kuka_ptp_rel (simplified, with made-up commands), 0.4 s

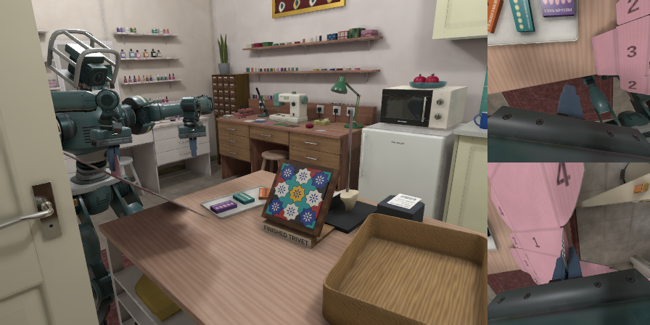R joints 120 35 -109 94 -68 92 -121, 467 -170 266, -1 -7 -100, -7 -99 7, 2. L joints 96 61 -86 120 98 -97 27, 385 240 201, 1 -1 -100, -55 -83 0, 0. Torso joints 354. Base. Camera 1399 -669 557, -60 74 -29, 78 62 -4

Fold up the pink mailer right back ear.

R: PTP_REL {A1 -4.32, A2 0.22, A3 -3.66, A4 4.08, A5 -4.34, A6 -7.46, A7 1.13}
R: GRIP(0.0)
L: PTP_REL {A1 -0.04, A2 0.01, A3 -0.01, A4 0.01, A5 -0.05, A6 0.04, A7 -0.01}
L: GRIP(0.4)
